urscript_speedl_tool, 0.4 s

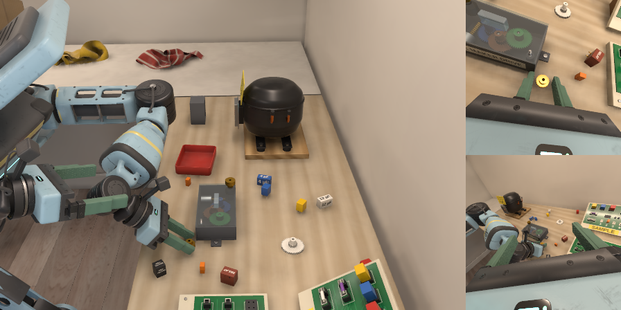R -224 463 654, 76 29 58, 62 -3 -79, 110. L -111 725 804, 73 68 8, 10 0 -99, 36. Base. Camera 742, -1 53 85, 100 1 0

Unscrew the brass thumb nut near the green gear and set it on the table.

speedl(in_tool([0.000, 0.000, 0.000, 0.00, 0.00, 0.00]), a=5) # right
rq_move(0) # right
speedl(in_tool([0.001, 0.001, 0.000, 0.00, 0.00, 0.00]), a=5) # left
rq_move(216) # left
set_base([0.000, 0.000, 0.000])
